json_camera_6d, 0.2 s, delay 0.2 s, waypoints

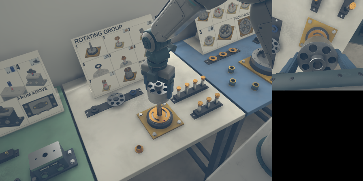R 85 0 809, 10 72 69, 80 35 -48, 85. Camera 746, -10 -72 -69
{"arm": {"position": [0.085, 0.000, 0.809], "rotation": [0.588, -0.604, 0.538, 0.802, 0.351, -0.483], "gripper": 0.085}}

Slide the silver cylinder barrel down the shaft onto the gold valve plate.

{"arm": {"position": [0.085, 0.004, 0.812], "rotation": [0.587, -0.604, 0.538, 0.803, 0.351, -0.481], "gripper": 0.071}}
